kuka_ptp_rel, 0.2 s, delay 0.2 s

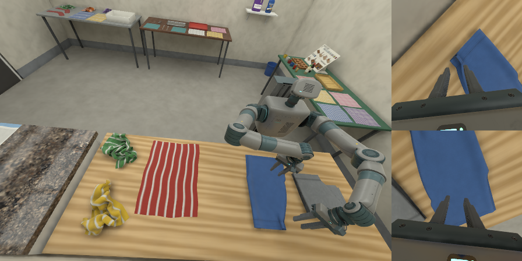R joints 113 34 -94 119 -68 88 -59, 479 -119 933, -3 2 -100, -61 -79 0, 40. L joints 109 4 -111 53 129 -72 5, 751 -65 916, 3 -31 -95, -61 -76 23, 39. Torso joints 532. Base. Camera 885 -700 1752, -63 5 -77, -5 99 11

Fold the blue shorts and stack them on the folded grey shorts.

R: PTP_REL {A1 -0.48, A2 1.47, A3 -1.20, A4 -5.12, A5 -0.83, A6 -0.56, A7 0.40}
L: PTP_REL {A1 -0.71, A2 -1.45, A3 0.61, A4 -2.48, A5 -0.49, A6 -1.97, A7 -7.50}
